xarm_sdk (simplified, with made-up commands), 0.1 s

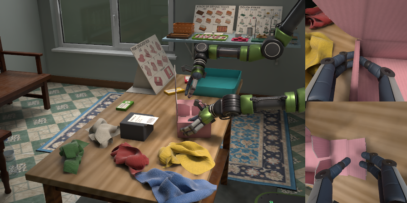R 596 -159 853, 29 25 -92, 24 -95 -18, 22, tips 0 -22 146, 12 21 146, -12 14 145. L 577 179 815, 78 20 -59, 20 -98 -7, 3, tips 0 12 142, 12 -9 143, -12 -8 143. Base. Camera 410 1473 1466, 21 -91 -37, -98 -22 -2
right.set_servo_cartesian([595.9, -158.5, 853.4, -169.1, -19.9, 10.4])
right.set_gripper_position(149)
right.move_thumb(0.0, -21.9, 145.9)
right.move_index(11.5, 20.7, 146.5)
right.move_middle(-11.5, 13.8, 145.2)
left.set_servo_cartesian([576.5, 179.2, 815.3, -173.7, -53.5, 6.5])
left.set_gripper_position(22)
left.move_thumb(0.0, 12.1, 141.7)
left.move_index(11.5, -8.8, 143.4)
left.move_middle(-11.5, -7.5, 142.7)
base.move(0.0, 0.0, 0.0)

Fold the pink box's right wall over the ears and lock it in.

right.set_servo_cartesian([598.6, -176.8, 825.1, -164.4, -19.5, 10.2])
right.set_gripper_position(164)
right.move_index(11.5, 21.2, 146.2)
right.move_middle(-11.5, 19.0, 146.3)
left.set_servo_cartesian([574.9, 177.6, 807.5, -173.6, -55.7, 5.7])
left.set_gripper_position(0)
left.move_thumb(0.0, -9.4, 129.2)
left.move_index(11.5, 8.5, 135.0)
left.move_middle(-11.5, 8.0, 136.0)
base.move(0.1, -0.1, 0.0)
